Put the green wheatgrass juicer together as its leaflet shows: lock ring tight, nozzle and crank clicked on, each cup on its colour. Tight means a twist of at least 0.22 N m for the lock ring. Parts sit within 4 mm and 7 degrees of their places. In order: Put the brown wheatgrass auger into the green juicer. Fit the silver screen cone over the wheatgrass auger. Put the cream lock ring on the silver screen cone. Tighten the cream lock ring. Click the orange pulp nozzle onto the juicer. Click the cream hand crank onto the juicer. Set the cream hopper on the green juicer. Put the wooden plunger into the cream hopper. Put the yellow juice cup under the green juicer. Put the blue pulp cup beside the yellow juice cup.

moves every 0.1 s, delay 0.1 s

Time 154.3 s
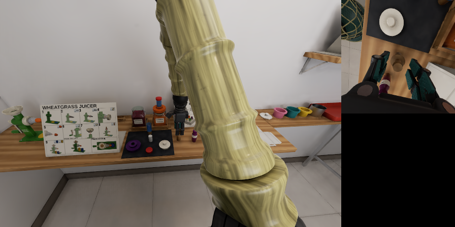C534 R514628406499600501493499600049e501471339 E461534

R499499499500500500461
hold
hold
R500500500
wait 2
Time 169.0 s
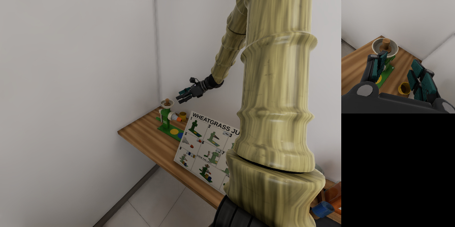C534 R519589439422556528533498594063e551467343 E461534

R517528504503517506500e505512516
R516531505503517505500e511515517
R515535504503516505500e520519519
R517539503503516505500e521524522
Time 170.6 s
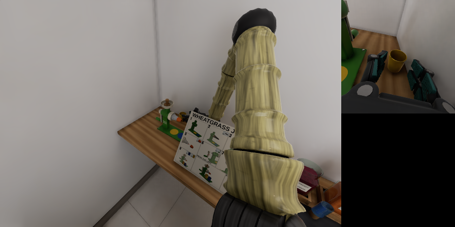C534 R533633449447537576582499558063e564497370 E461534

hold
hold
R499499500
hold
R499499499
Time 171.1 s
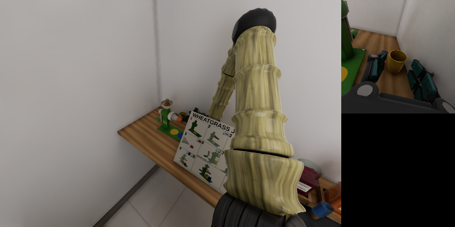C534 R533633449447537576582499558063e564497370 E461534

hold
hold
R498500502
R495502505
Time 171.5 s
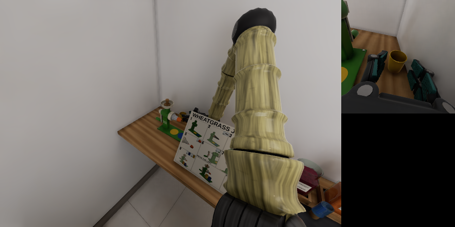C534 R533633449447537576582499558063e564497370 E461534

R492505508
R490506511
R489506514
R489506514
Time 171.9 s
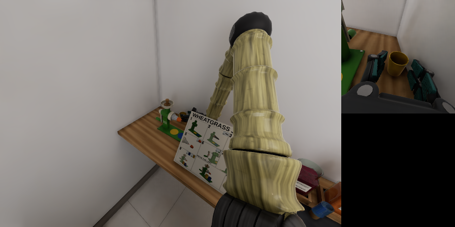C534 R530635453446537576582499558063e563499372 E461534

R491505511
R494504507
R497501503
hold
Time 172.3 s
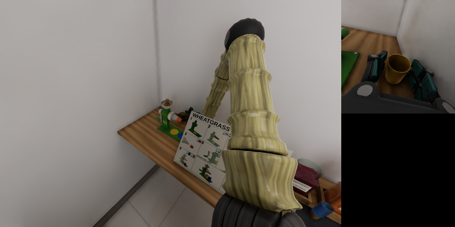C534 R526638458447537576582499558063e561503375 E461534

R499499499
R499500499500500500460
R500500500500500500460
R500499500500500500460
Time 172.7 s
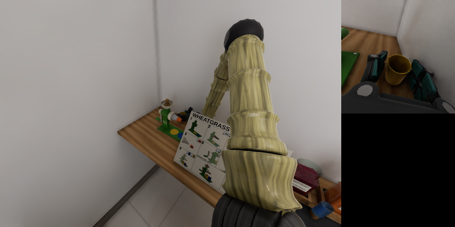C534 R526638458447537576582499558062e561503375 E461534

R500499499500500500490
R499499499500500500490
R499499499500500500490
hold
hold
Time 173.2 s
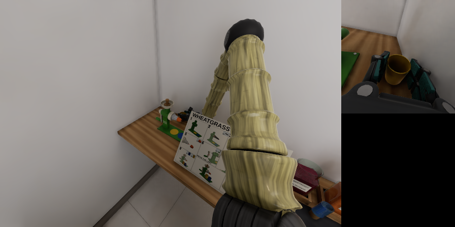C534 R526638458446537576582500558053e561503375 E461534

hold
R500499500
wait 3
R500496499
R500492499
R499485499e495488493
R499479499
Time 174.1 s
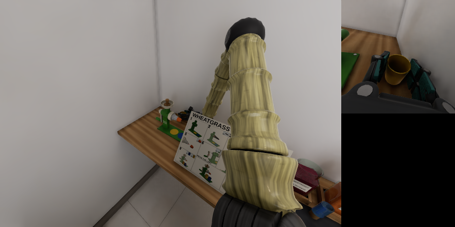C534 R526636458446537576582500558053e561501374 E461534

R499474499
R500470499
R500469500
R499469500
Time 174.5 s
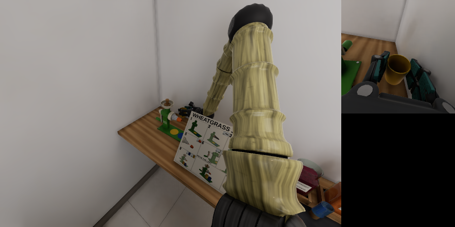C534 R526625458446537576582500558053e560493368 E461534

R499471499
R500473498499499499500
R502480494497497497500
R503488490496495495500
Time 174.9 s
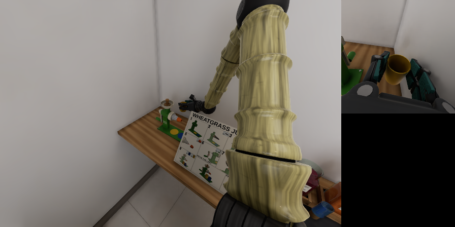C534 R526613458446538575581500558053e561484360 E461534

R504498485494492492500e498488487
R506505482491490490500e498490489
R507509480490489490500e497492492
R507510479490489489500
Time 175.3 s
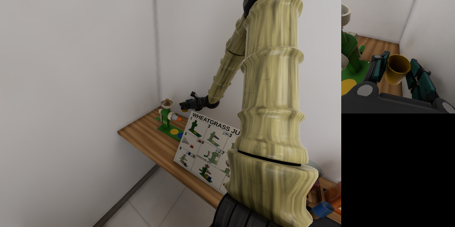C534 R528611452443551565574497567053e561478354 E461534

R506511479491489490500
R505511479491488491500
R504511479492488493500
R502511480494489495500
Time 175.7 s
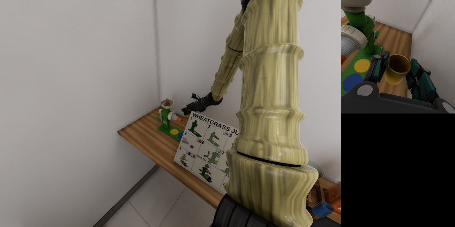C534 R531616443442567547561497579053e556475352 E461534

R500511481496489498500
R499511482498489501500
R497510483499489504500
R495510483501490507500
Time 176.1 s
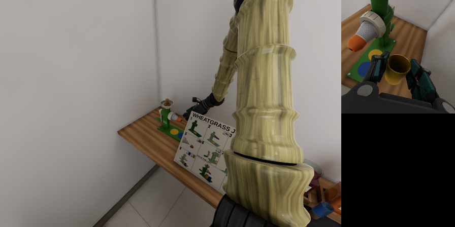C534 R532621434438571533547500588053e554477354 E461534

R492511484503490510500e531516510
R491510484503490513500
R491511485504490514500
R491511485505490515500
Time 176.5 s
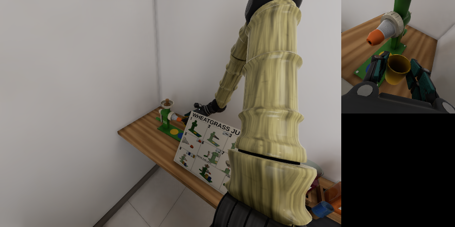C534 R528626427425561525533502594053e567483358 E461534

R489510486504491514500
R488508489503492512500
R485507493503494509500
R481505496502497506500
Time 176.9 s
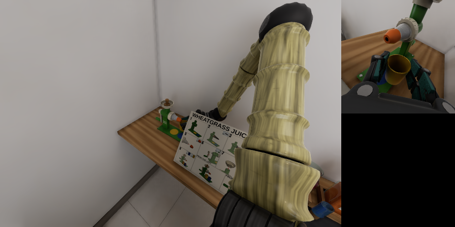C534 R524630421411543516519501598053e583496363 E461534

R480504499
R479503501
R480503502e491503506
R483503502
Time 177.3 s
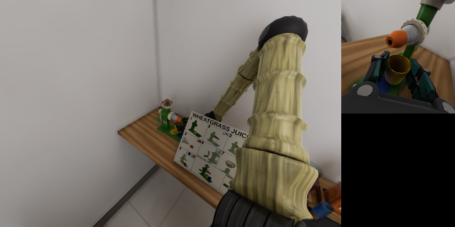C534 R514633422409538515516501599053e584502367 E461534

R487502501
R491501500
R495500500
hold
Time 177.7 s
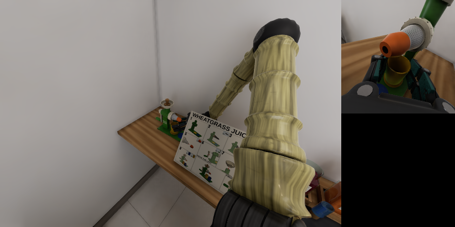C534 R509634422409538515516501599053e583503368 E461534

hold
hold
R500500499
R500502499
R500503500500499499500
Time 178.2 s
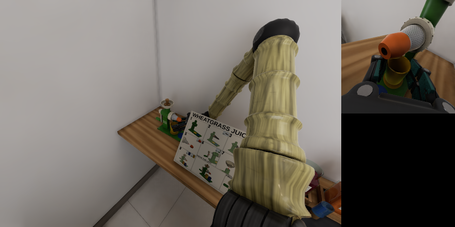C534 R509634422409538515516501599053e583503368 E461534

R500503500
R500502500500500500500
R500501499
hold
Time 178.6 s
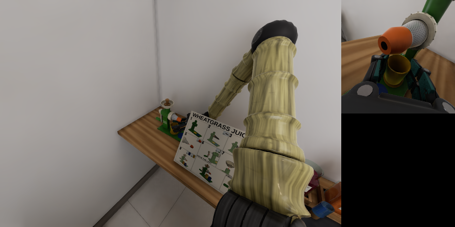C534 R509636422409538514516501599053e583504369 E461534

hold
hold
R499499500500500500517
hold
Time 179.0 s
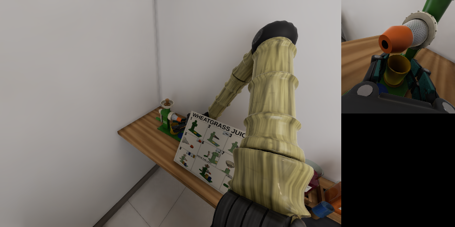C534 R509636422409538514516501599059e583504369 E461534

R500500499
R500500499
hold
hold
R503498499
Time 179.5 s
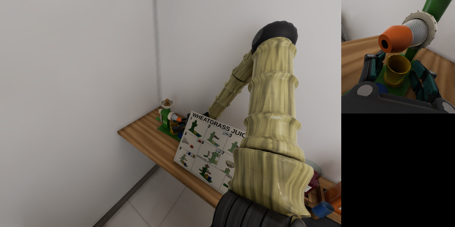C534 R509636422409538514516501599070e583504369 E461534

R509496498
R517492497
R524489496
R530486494
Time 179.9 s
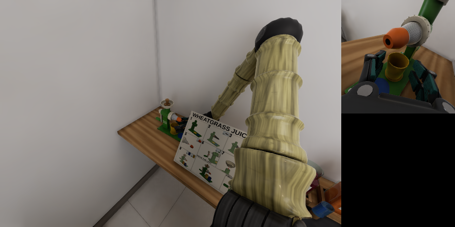C534 R515633422409538514516501599070e584502367 E461534

R532485494500501500500
R529484497500504500500e497483489
R524483500500507500500e480480493
R515481504500511500500e472477493
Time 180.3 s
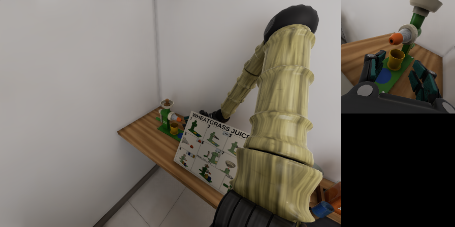C534 R528627420409538518520501598070e585496361 E461534

R508478507500514500500e472476490
R505470506500513500500e471473486
R504462504500509500500e463470483
R501455502500505500500e465467477
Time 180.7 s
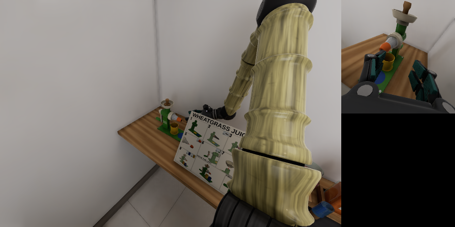C534 R533615423414538535538501593070e573485357 E461534

R498450501e476467470
R500446500e468469470
R501446499e445474477
R498452500501500500500e443481482
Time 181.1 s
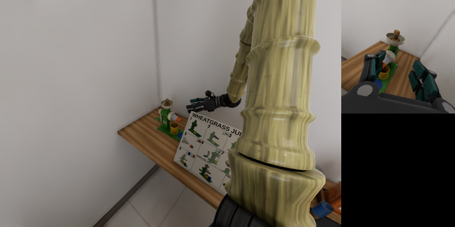C534 R533593423415539537541501591070e557470345 E461534

R496460501e454487485
R499472500500500501500e468494491
R501483500e479498496
R500493501e490500500
